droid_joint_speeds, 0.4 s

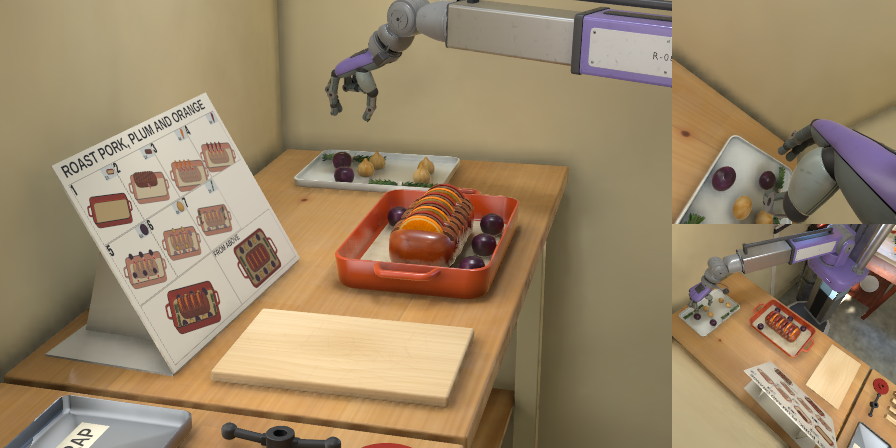R joints 7 91 225 1 -48 -13, 883 -86 141, 11 -14 -98, 99 7 10, 49, tips 15 15 122, 24 80 123, 6 80 123, -8 32 78, -18 33 70. Torso joints 672. Base. Camera -222 1684 648, 51 -79 -33, -84 -54 -2

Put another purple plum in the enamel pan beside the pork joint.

[0.12, -0.16, 0.128, 0.21, 0.13, -0.34, 0.47, 0.000, 0.000, 0.000, 0.000, 0.000, 0.000, 0.000, 0.000, 0.000, 0.000, 0.000, 0.000, 0.000, 0.000, 0.000, 0.000, 0.000, 0.000, 0.000]
